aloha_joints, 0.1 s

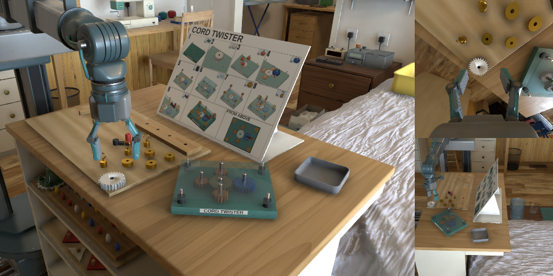R joints 4 85 134 134 0 -85 38, 774 -53 75, 0 1 -100, 68 73 0, 66. Torso joints 675. Base. Camera 1342 -390 430, -61 66 -44, 73 69 2
[0.074, 1.486, 0.134, 0.134, 0.006, -1.486, 0.671, 0.69, 0.675, 0.000, 0.000, 0.000]

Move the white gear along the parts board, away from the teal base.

[0.096, 1.485, 0.133, 0.133, -0.002, -1.480, 0.772, 0.69, 0.675, 0.000, 0.000, 0.000]
